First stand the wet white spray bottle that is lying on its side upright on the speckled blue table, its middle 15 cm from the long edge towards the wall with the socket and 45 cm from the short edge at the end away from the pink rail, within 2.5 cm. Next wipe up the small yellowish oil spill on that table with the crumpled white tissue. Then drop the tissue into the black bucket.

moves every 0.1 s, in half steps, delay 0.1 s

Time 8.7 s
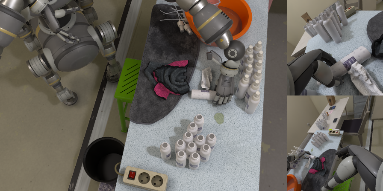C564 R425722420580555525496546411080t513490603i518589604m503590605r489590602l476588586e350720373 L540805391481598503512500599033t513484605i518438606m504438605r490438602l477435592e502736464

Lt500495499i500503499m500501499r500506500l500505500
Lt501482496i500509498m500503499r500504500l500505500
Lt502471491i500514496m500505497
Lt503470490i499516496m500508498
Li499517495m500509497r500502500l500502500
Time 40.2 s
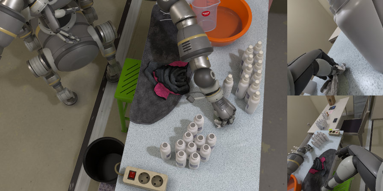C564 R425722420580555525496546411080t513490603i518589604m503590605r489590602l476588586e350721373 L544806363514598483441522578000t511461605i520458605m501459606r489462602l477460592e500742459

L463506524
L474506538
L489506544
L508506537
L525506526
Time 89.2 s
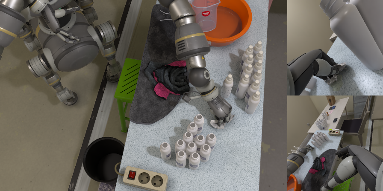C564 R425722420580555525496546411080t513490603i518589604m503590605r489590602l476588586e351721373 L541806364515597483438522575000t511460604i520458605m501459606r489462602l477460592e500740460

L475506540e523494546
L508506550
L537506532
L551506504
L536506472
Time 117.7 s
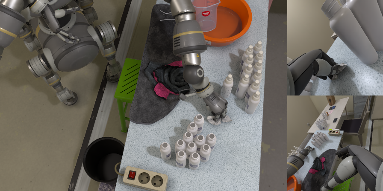C564 R425722420580555525496546411080t513490603i518589604m503590605r489590602l476588586e350721373 L539806369516597484433522571000t511460604i520458605m501459606r489462602l477460592e503739465

L497502515
L498502527
L511502521
L525502506
L530502487
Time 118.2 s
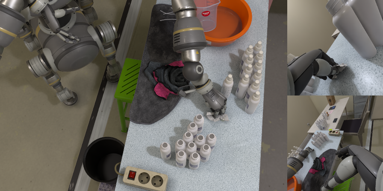C564 R425722420580555525496546411080t513490603i518589604m503590605r489590602l476588586e350721373 L539806373516597484433522571000t511460604i520458605m501459606r489462602l477460592e505738469

L525502473
L508502471
L492502476
L478502494
L470502510
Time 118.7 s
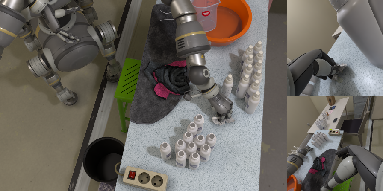C564 R425722420580555525496546411080t513490603i518589604m503590605r489590602l476588586e351721373 L543806368516597484433522571000t511460604i520458605m501459606r489462602l477460592e502740463

L477502525
L489502531
L507502522
L523502507
L529502488
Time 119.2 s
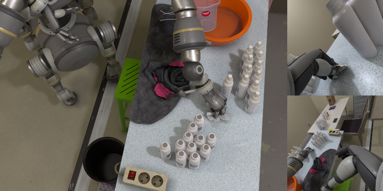C564 R425722420580555525496546411080t513490603i518589604m503590605r489590602l476588586e350721373 L539806372516597484433522571000t511460604i520458605m501459606r489462602l477460592e504738468

L525502473
L510502470
L493502478
L478502494
L469502509
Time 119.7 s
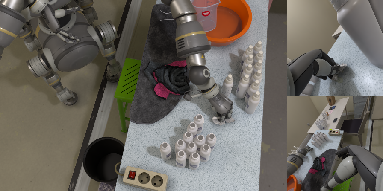C564 R425722420580555525496546411080t513490603i518589604m503590605r489590602l476588586e351721373 L543806368516597484433522571000t511460604i520458605m501459606r489462602l477460592e502739462

L475502524
L489502531
L507502522
L522502509
L527502489
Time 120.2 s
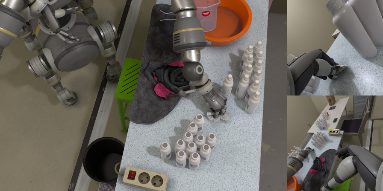C564 R425722420580555525496546411080t513490603i518589604m503590605r489590602l476588586e350721373 L539806373516597484433522571000t511460604i520458605m501459606r489462602l477460592e504737468

L526502475
L510502470
L495502476
L480502493
L469502509
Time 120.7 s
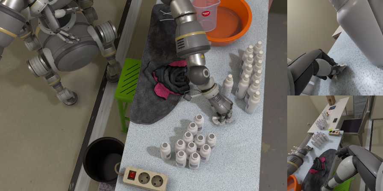C564 R425722420580555525496546411080t513490603i518589604m503590605r489590602l476588586e351721373 L543806368516597484433522571000t511460604i520458605m501459606r489462602l477460592e502739462

L475502524
L489502531
L508502524
L522502509
L527502489
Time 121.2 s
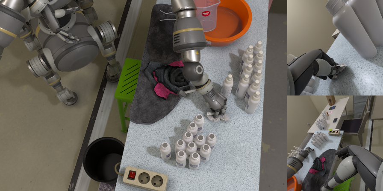C564 R425722420580555525496546411080t513490603i518589604m503590605r489590602l476588586e350721373 L539806373516597484433522571000t511460604i520458605m501459606r489462602l477460592e504737468

L526502475
L511502471
L493502475
L480502490
L470502508
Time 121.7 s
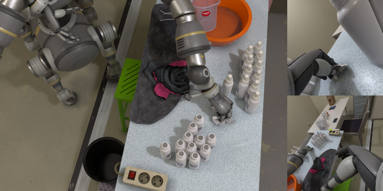C564 R425722420580555525496546411080t513490603i518589604m503590605r489590602l476588586e351721373 L543806368516597484433522571000t511460604i520458605m501459606r489462602l477460592e502739462

L477502525
L486502531
L505502524
L521502511
L528502491
